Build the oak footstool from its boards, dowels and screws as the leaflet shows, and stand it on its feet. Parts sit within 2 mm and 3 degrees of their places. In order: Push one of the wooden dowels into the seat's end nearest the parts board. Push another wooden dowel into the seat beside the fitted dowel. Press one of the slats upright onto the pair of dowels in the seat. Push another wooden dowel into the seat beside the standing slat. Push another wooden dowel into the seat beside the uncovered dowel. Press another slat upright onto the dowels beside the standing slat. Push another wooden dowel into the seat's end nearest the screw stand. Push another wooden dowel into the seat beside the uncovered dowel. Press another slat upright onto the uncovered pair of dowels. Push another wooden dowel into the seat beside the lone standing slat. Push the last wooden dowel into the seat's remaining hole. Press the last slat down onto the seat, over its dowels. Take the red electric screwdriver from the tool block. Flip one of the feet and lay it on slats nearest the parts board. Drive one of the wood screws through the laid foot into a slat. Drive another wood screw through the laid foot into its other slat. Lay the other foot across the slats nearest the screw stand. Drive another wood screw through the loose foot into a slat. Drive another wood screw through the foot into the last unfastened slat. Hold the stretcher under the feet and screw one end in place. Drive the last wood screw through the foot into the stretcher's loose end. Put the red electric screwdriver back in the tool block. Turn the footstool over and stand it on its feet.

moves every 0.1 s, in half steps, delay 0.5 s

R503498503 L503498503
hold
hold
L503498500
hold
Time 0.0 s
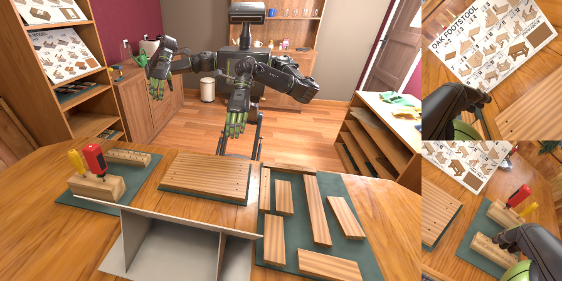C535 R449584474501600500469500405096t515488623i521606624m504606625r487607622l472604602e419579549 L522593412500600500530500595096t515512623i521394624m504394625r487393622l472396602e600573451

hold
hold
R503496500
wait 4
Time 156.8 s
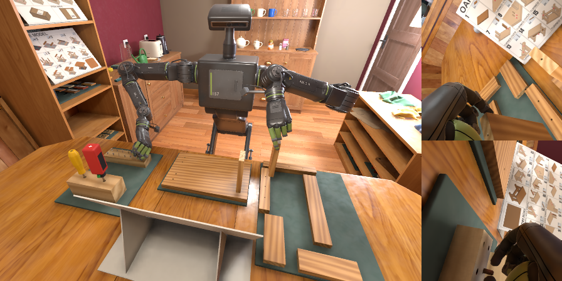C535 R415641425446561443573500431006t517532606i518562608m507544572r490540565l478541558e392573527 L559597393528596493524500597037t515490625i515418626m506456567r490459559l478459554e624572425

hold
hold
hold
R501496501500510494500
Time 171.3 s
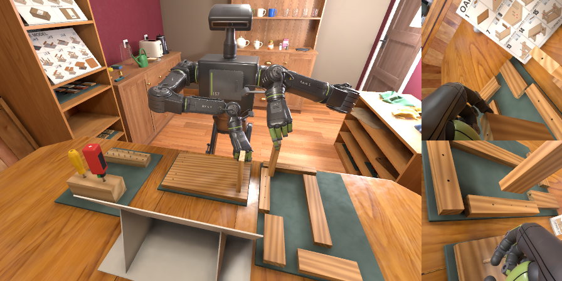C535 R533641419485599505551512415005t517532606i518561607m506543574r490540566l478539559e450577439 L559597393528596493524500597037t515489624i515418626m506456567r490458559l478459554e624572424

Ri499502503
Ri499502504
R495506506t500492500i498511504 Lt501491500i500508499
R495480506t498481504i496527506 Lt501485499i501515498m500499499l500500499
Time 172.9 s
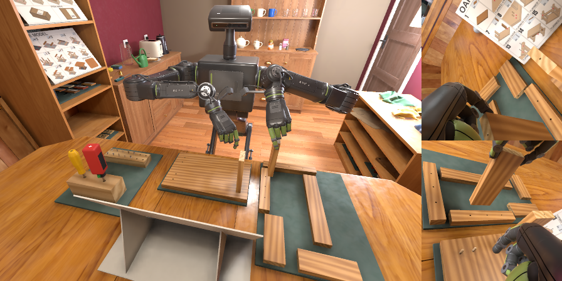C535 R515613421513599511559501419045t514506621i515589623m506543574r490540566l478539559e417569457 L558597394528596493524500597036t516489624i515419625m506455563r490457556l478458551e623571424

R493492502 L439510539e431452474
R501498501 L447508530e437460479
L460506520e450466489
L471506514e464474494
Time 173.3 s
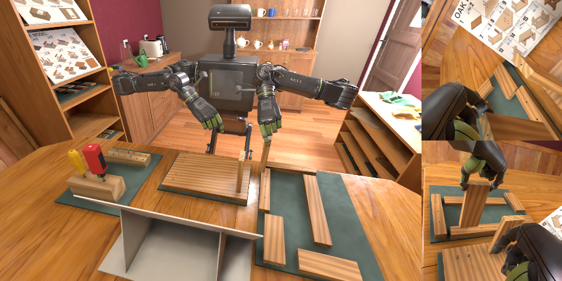C535 R502598422534592517562492422045t515505621i515589623m506543574r490540566l478539559e404571472 L549598403528596493524500597036t516489624i515419625m506455563r490457556l478458551e614564419

L482502508e477482498
L492500503e490492499
hold
hold
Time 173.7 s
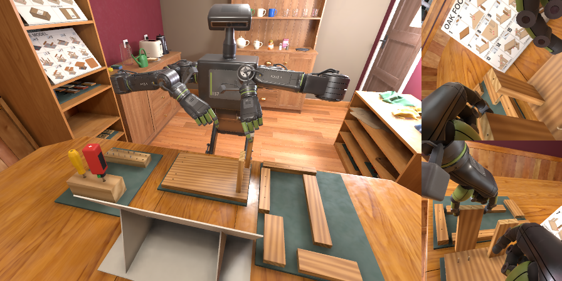C535 R500596422537591519563490423045t515506621i515589623m506543574r490540566l478539559e403571472 L537600410529596493524500597036t516489624i515419625m506455563r490457556l478458551e601554414

hold
hold
hold
R504498501
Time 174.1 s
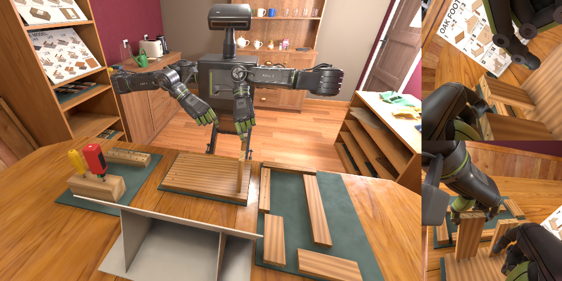C535 R500596422537591519563490423045t515506621i515589623m506543574r490540566l478539559e403571472 L533601411529596493524500597036t516489624i515419625m506455563r490457556l478458551e598552414

hold
hold
hold
L502500504e501494501
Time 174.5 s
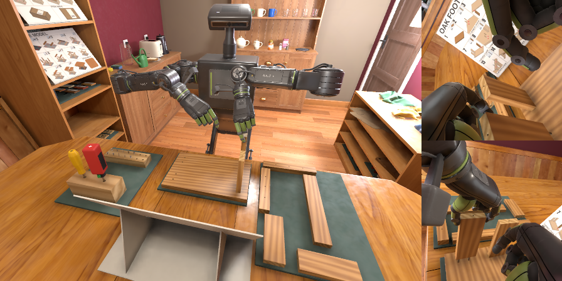C535 R500596422537591519563490423045t515506621i515589623m506543574r490540566l478539559e403571472 L533601411528596493524500597036t516489624i515419625m506455563r490457556l478458551e598552414

L504502504e502490504
L504502504e503486506
L503504503e503484506
L503504503e504486504
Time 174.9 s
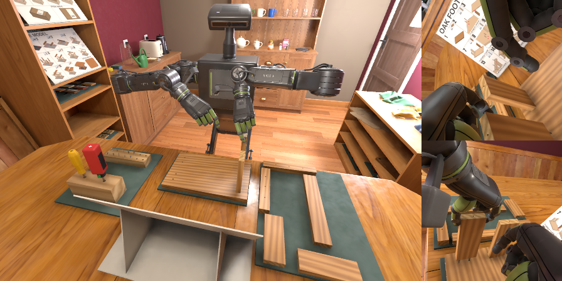C535 R500596422537591519563490423045t515506621i515589623m506543574r490540566l478539559e404570472 L533601411528596493524500597036t516489624i515419625m506455563r490457556l478458551e598552414

L503502503e504488504
L503504503e502488504
L503506503e500490503
L501506501e499496501
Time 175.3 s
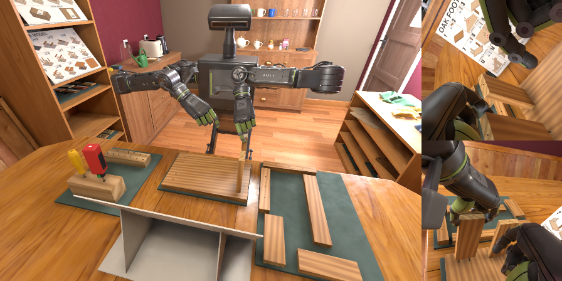C535 R500596422537591519563490423045t515506621i515589623m506543574r490540566l478539559e404571472 L534603411529596493524500597036t516489624i515419625m506455563r490457556l478458551e599549415

R500500503 L501504501
L500504503
L500506503
L503508503
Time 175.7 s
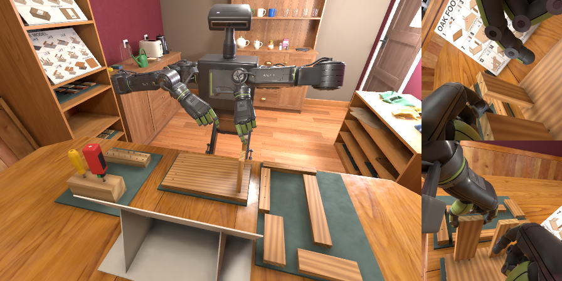C535 R500596422537591519563490423045t515506621i515589623m506543574r490540566l478539559e404571472 L534604412528596493524500597036t516489624i515419625m506455563r490457556l478458551e599547416

L503508503
L503508503
hold
hold
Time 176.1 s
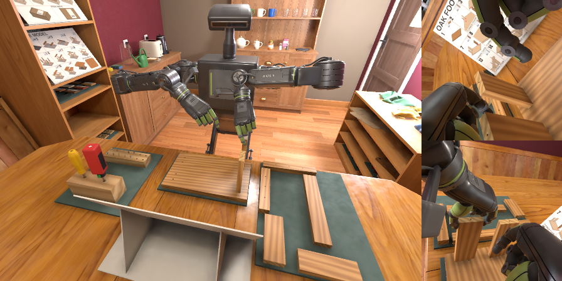C535 R500596422537591519563490423045t515506621i515589623m506543574r490540566l478539559e403571472 L534605412528596493524500597036t516489624i515420625m506455563r490457556l478458551e598547416

R508498500 Lt501483498i502516498
R516500498 L503502503t500494500i500505500
R521500495 L503480503t500501500i500499500e504480507
R527500495 L503458503501502501500t500503500i500497500e509454520
R532500495 L506452505502510507500t500505500i500495500e533462526
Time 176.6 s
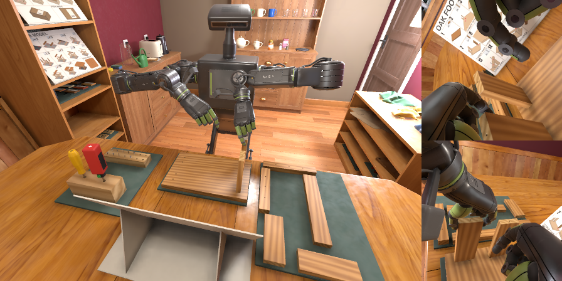C535 R500596422537591519563490423045t515506621i515589623m506543574r490540566l478539559e403571472 L534606412528596493524500597036t515489624i515420625m506455563r490457556l478458551e598547415

R534500493500502500500 L510464510506520511500t500506500i500493500m500501505r500502503l501502502
R534502493 L515482511509526514500t500503500i500496500m500502507r501503504l501503503
R532502492 L516494509510528515500m500501507r500502507l501501505e576540522
R531504493 L516498509510530518500m500500506l500500503
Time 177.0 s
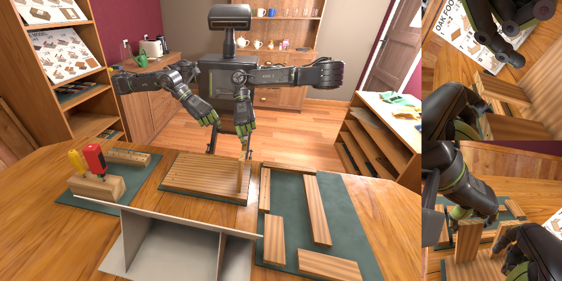C535 R503597421537591519563491423045t515506621i515589623m506543574r490540566l478539559e406570469 L534603412528596493524500597039t515491624i515418625m506455563r490457556l478458551e599543417

R527502495 L516498509510528518500r500500504l500500502
R524502498 L515498511509528517500l500500502
R523502496 L513498512510530515500m500500501r500500502
R521502495 L512498511512530517500r500500502l501500502
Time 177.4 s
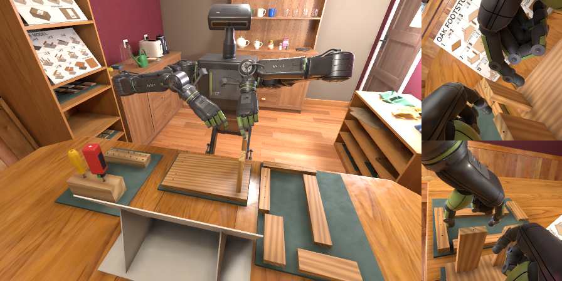C535 R510597420537591519562491422045t515506621i515589623m506543574r490540566l478539559e410570463 L536597413519598494539498592046t515496624i515412625m506457569r490460559l478461554e613545422

R520504497 L513498509510528518500
R518504498 L514498508510528518500l500500501
R518502498 L513498509509530517500l500500501
R516500498 L513498509510530515500
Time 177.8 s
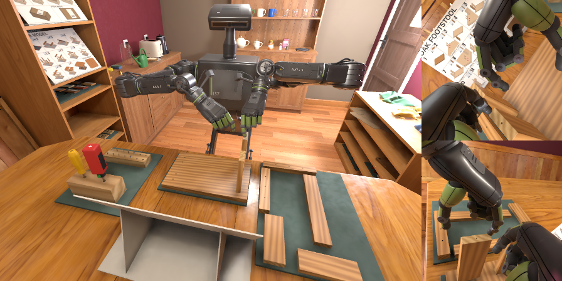C535 R516598418537591519562491422045t515506621i515589623m506543574r490540566l478539559e414570459 L539597415506600499559498581046t515495624i515412625m506457573r490460564l478461557e629554431

R516502498 L513498509510530515500
R514502497 L513498509510530518500
R513502498 L512500511509528517500
R513500501 L509508508507522512500
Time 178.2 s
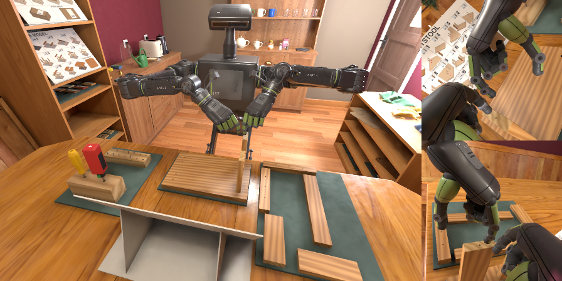C535 R521599417537591519562491422045t515506621i515589623m506543574r490540566l478539559e418570456 L541597417494600507575500566046t515495624i515412625m506457574r490460566l479461559e639561440

R511502500e510494493 L506516505506516508500
R506506500 L502518504503510506500
R500512503 L499516504
R497516506 L499516504
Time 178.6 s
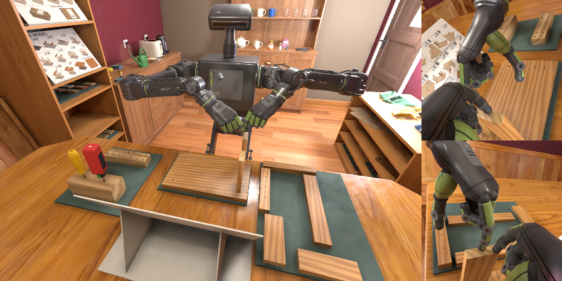C535 R525600416537591519562491422045t515506621i515589623m506543574r490540566l478539559e421570453 L544597419484597517588506548046t515495624i515412625m506457574r490460566l479461559e644566447

R496518504 L500518506
R497522503 L500524506i500500501
R497528503 L500528506
R496532504i499498500 L500532506
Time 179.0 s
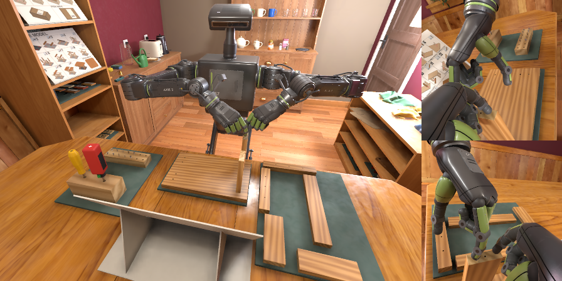C535 R527602415537591519562491422045t515506621i515589623m506543574r490540566l478539559e422570452 L545601420480596522592510538046t515495624i515412625m506457574r490460566l479461559e645568449

R497536506 L499534507
R497538503 L499536507
R497540503i499496501 L499538507i501502501
R497538503 L497536506
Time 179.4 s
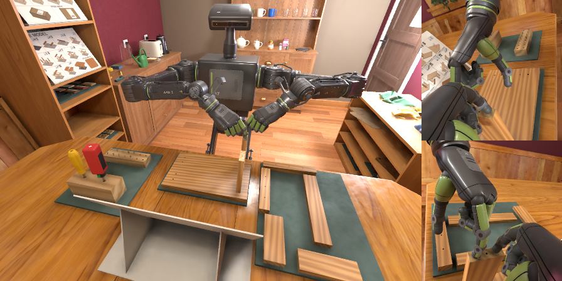C535 R527605416538591517562489422046t515506621i516590622m506543574r490540566l478539559e421573453 L545603420478595520591513539046t515495624i515411625m506457574r490460566l479461559e646569450

Ri498494502
Li501504501
Ri498493502
R499528501t500502498i499491496 L496526504i501504501
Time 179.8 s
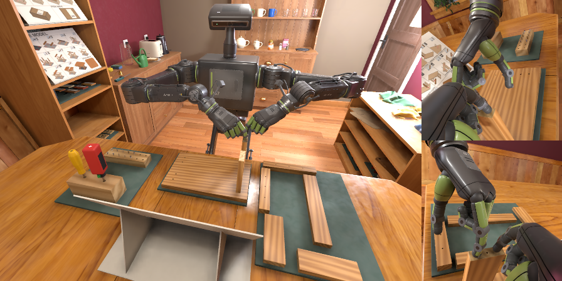C535 R527607416540591515561486422046t515506621i516591621m506543574r490540566l478539559e420575454 L546605421476595519591515539047t515495624i514410625m506457574r490460566l479461559e647569452

R497502503t501510491i500485486 L499500504i501505501
R490474505t501512486i500484487 L506470503
R459452511t501510488i501488491 L535456492i501506500
R424456522503500503500t501508493i501491498e448472547 L570458481501498493500i500499499e508498515
R406474530502508504500t502512498i502488500e464486532 L575478461498492493500e515496533
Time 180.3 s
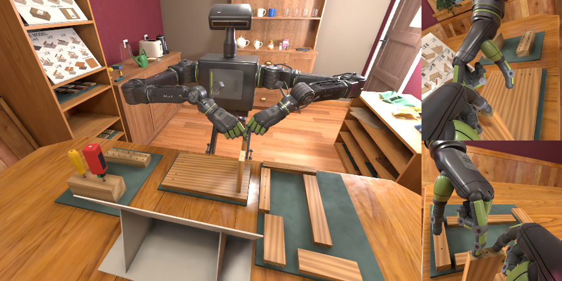C535 R526608416540590514561485422046t515506621i516591622m506543574r490540566l478539559e420576454 L546605421475595518590517539047t515495624i515410625m506457574r490460566l479461559e647570452

R399492529502516507500i501489500e436490574 L563500436495486490500i499497500e506494517
R403512522500524508500t501507500i501495500e440486578 L535518413491480486500e490496482
R410520517502530513500i500497500 L512530402490476482500
R418524517502532516500t499495499i500498499 L501532400490474482500
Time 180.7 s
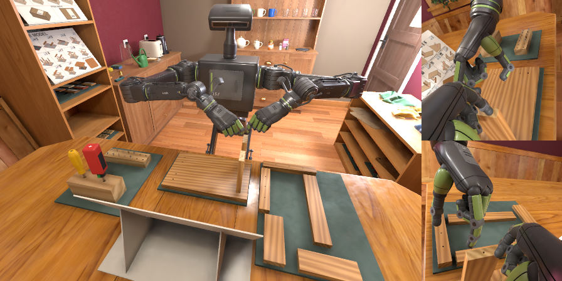C535 R520602417538591518562490422025t516519607i516574608m506543574r490540566l478539559e414571459 L552600419479596521592511539044t515495624i516415626m506457574r490460566l479461559e649569455

R418524517502534516500t500499499i501494498m500500498r500500498l501500499 L499534398490472482500
R421524517500532514500t500502500i500499500m500501500r500500501l501500500 L500534401487472482500
R418524517499532516500i500501501r500500501 L501532400487472482500e461494445
R420524518501534517500m500500501l500500501 L501532400487472482500e457494443
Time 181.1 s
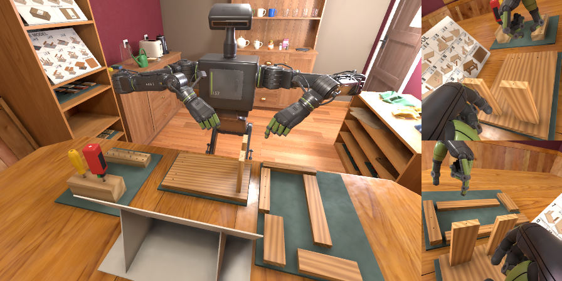C535 R499602422534593513551494414008t518530607i518563608m506543574r490540566l478539559e402569475 L563601403485598515587506549046t515495624i515412626m506457574r490460566l479461559e647568453

R421524517502534516500t500502500 L498532400487472482500e454492446
R421526514500534514500 L498534400487472482500e447500442
R421524514500534514500 L501532400485472484500e443506444
R421522517502532516500 L499534398485472484500e439500448
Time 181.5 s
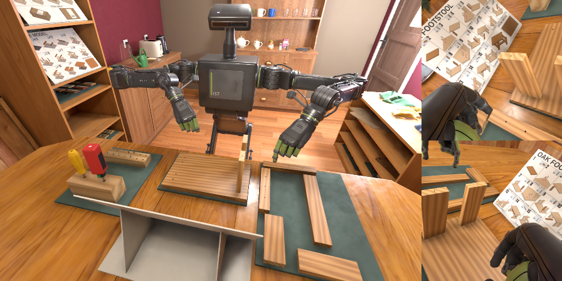C535 R481607425527596506528499404007t517530606i518560607m506544573r490540566l479539559e395569488 L564608380496600506575499566046t515495624i515412626m506457574r490460566l479461559e640567441

R423526518502532516500e493504543 L500534401487474482500
R423524515499534516500 L498530400487474482500
R420524513499534516500 L498532397485472484500
R421528514502534516500 L499542398487472485500
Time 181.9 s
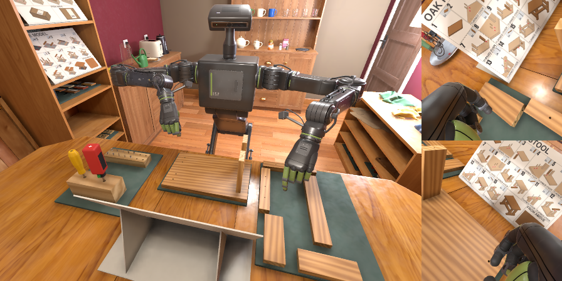C535 R463613428517599501502501400005t517532606i518561608m506543574r490540566l479539560e392570500 L565616358509600499560496580046t515495624i515412626m506457574r490460566l479461559e629567429

R421524514502534516500 L500542407487476485500
R423522515502534516500 L498550435490484488500
R421524514502534516500 L498554468493490493500
R423524515500534514500 L500536489
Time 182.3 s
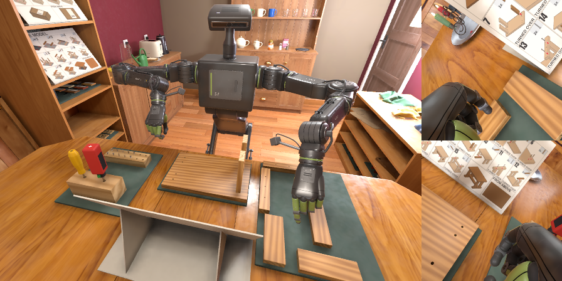C535 R445619431505600498476500403005t517532606i518561608m506543574r490540566l479539560e391571510 L566623335522597494542496591046t515495624i515412626m506457574r490460566l479461559e612568417

R423524515499534516500
R424524514501534517500
R425528512502532516500
R445538509502524510500
